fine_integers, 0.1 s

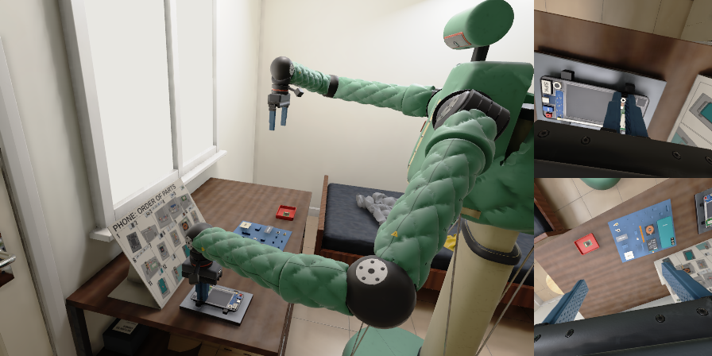R 681 81 504, 0 0 -100, 0 100 0, 110. L 697 573 43, 0 0 -100, 99 14 0, 8. Camera 262 1160 720, 36 -86 -36, -91 -41 6
68107,8129,50393,3,-31394,34,11000,69724,57294,4311,-20598,-23709,-59,788

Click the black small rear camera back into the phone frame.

68111,8119,50391,4,-31386,43,11000,69731,57345,4307,-20589,-23703,-68,2288
